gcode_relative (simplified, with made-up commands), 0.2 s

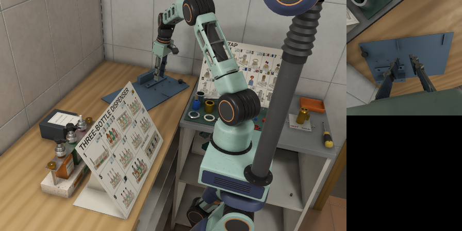R 463 -433 979, 8 -2 -100, 20 98 0, 36. Base. Camera -11 902 1722, 23 -79 -57, -95 -32 7

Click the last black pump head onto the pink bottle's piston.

G91 G1 X-15.6 Y-52.7 Z-11.6 A-0.1 B-0.7 C-1.3 S36.0
